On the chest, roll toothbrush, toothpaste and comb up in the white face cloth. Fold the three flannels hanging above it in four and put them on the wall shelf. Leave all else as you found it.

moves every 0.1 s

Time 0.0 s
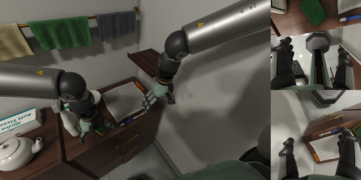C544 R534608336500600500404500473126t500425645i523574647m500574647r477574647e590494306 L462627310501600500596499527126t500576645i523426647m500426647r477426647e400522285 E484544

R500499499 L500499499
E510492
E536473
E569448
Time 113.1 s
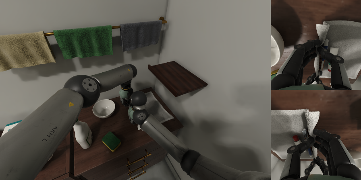C542 R504650349493598519410502457002t500486645i523501645m500505648r477498646e562631283 L490650384501600505592497539002t500513645i523503645m500493648r477498645e464556311 E492542

R511490503505501501500 L510491502503500497500
R512491503505502500500 L511492503503500497500
R513494504505502500500 L513494503504500496500
R514496504504501501500 L513496503504500496500
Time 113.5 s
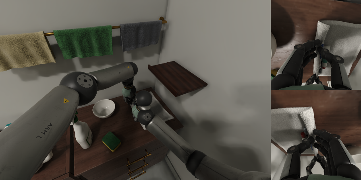C542 R509648351493597525409504459002t500486645i523501645m500505648r477498646e568631283 L495648386505599509592492539002t500513645i523503645m500493648r477498645e463553311 E492542

R513497504504501501500 L512497503504500496500
R514497505504501500500 L512497503504500495500
R514497505504500500500 L512497504504499495500
R513498504503500500500 L513498504503499496500
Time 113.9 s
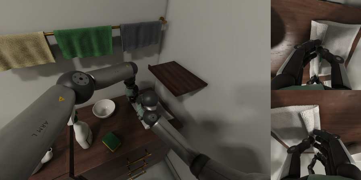C542 R516646354492595531408505460002t500486645i523501645m500505648r477498646e571632280 L502646389512598516591483539002t500513645i523503645m500493648r477498645e461553311 E492542

R514499504 L514499504503500495500
R514501504 L513501504503500495500
R513503505e501501497 L511503504503500496500
R512505504e500501496 L511504503503500496500
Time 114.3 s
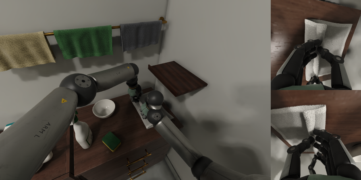C542 R522648357492595532408505461002t500486645i523501645m500505648r477498646e573633278 L508648391518596519589475538002t500513645i523503645m500493648r477498645e462555311 E492542

R512505504e499502495 L510506503503500496500
R509505503e497503495 L507506502502500497500
R505504501e498502497 L505504501502500498500
R502502500e498501499 L502501500
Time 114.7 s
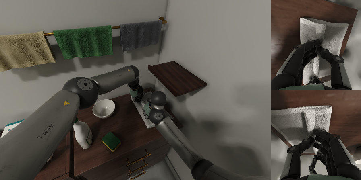C542 R526650358492595532408505461002t500486645i523501645m500505648r477498646e572634275 L512650393522595522588471537002t500513645i523503645m500493648r477498645e463558311 E492542

Re499500500
L499499498
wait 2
L499499498
hold
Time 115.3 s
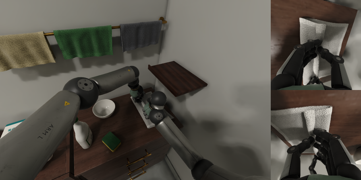C542 R526650358492595532408505461002t500486645i523501645m500505648r477498646e572634275 L512650393522595522588471537002t500513645i523503645m500493648r477498645e463558311 E492542

R501499499 L500500498500500499500
R502500500 L502501499
R503502500 L503502500501500499500
R505504501499500501500 L504503500501500498500
